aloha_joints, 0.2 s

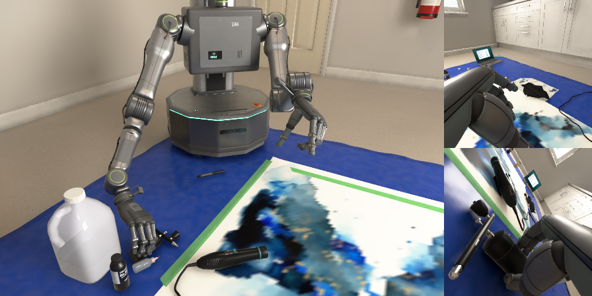R joints 38 27 23 93 -36 -111, 802 -474 29, 44 -11 -89, 71 65 27, 40, tips 19 27 148, 24 84 149, 5 84 149, -15 81 144, -33 81 130. L joints 48 -5 79 -1 -65 44, 863 12 377, 35 -49 -80, -93 -31 -21, 85, tips 18 13 147, 25 -124 148, 5 -57 131, -14 -55 133, -29 -60 128. Torso joints 107. Camera 1578 -417 790, -85 24 -46, 26 96 1
[0.843, -0.080, 1.381, -0.017, -1.137, 0.773, 0.75, 0.018, 0.013, 0.147, 0.025, -0.124, 0.148, 0.005, -0.057, 0.131, -0.014, -0.055, 0.133, -0.029, -0.060, 0.128, 0.666, 0.480, 0.402, 1.622, -0.636, -1.937, 0.35, 0.019, 0.027, 0.148, 0.024, 0.084, 0.149, 0.005, 0.084, 0.149, -0.015, 0.081, 0.144, -0.033, 0.081, 0.130, 0.107]

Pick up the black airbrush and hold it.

[0.844, -0.080, 1.380, -0.017, -1.137, 0.773, 0.70, 0.018, 0.013, 0.147, 0.025, -0.124, 0.148, 0.006, -0.044, 0.119, -0.011, -0.042, 0.122, -0.023, -0.046, 0.121, 0.668, 0.480, 0.397, 1.626, -0.637, -1.942, 0.22, 0.021, 0.064, 0.135, 0.024, 0.063, 0.143, 0.005, 0.072, 0.145, -0.015, 0.076, 0.143, -0.033, 0.081, 0.130, 0.107]
